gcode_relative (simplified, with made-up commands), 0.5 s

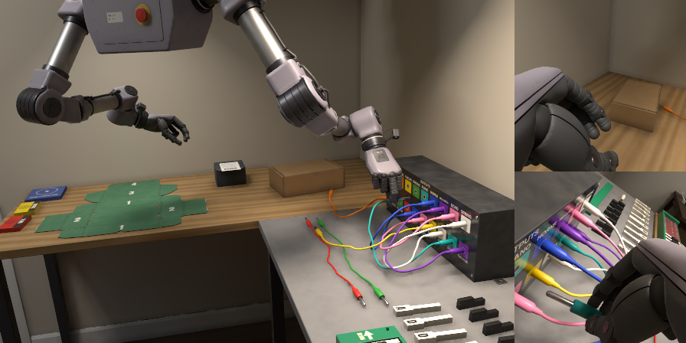R 204 -586 140, 5 -7 -100, -81 -59 0, 6, tips 14 36 124, 21 57 126, 5 56 125, -12 43 56, -28 40 51. L 258 131 253, 11 -66 -75, -97 8 -21, 22, tips 15 -28 124, 22 -65 125, 5 -66 125, -11 -40 66, -27 -38 59. Base. Camera -1009 -811 596, 85 44 -29, 44 -89 -6

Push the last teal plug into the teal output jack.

T1 G91 G1 X19.1 Y-28.0 Z-0.6 A0.1 B0.0 C-5.4 S0.0
T2 G91 G1 X0.0 Y0.0 Z0.0 A0.0 B0.0 C0.0 S22.3
